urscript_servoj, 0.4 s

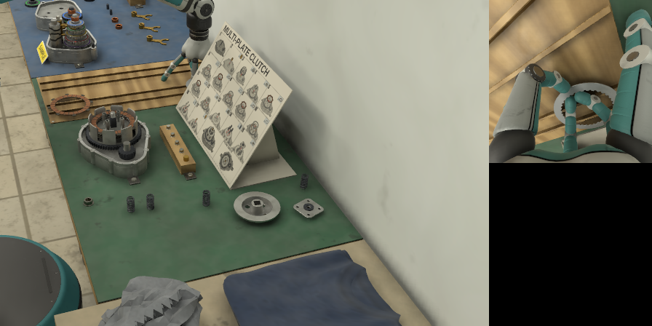R joints -13 78 42 0 60 98, 767 161 807, 0 0 -100, 8 -100 0, 14, tips 0 -15 131, 103 -33 137, 8 12 132, -9 12 131, -103 -34 137. Torso joints 724. Base. Camera 136 -1661 1859, 33 74 -58, 93 -37 6
servoj([-0.2223, 1.3600, 0.7315, -0.0005, 1.0496, 1.7114])
rq_move(233)
set_thumb([0.000, -0.015, 0.131])
set_index([0.103, -0.033, 0.137])
set_middle([0.008, 0.012, 0.132])
set_ring([-0.009, 0.012, 0.131])
set_little([-0.103, -0.034, 0.137])
set_torso([0.724])
set_base([0.000, 0.000, 0.0000])

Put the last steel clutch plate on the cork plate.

servoj([-0.2222, 1.3020, 0.8091, 0.0001, 1.0336, 1.7200])
rq_move(240)
set_thumb([0.000, -0.013, 0.130])
set_index([0.094, -0.030, 0.143])
set_middle([0.007, 0.010, 0.130])
set_ring([-0.007, 0.011, 0.131])
set_little([-0.094, -0.031, 0.142])
set_base([0.000, 0.000, -0.0001])
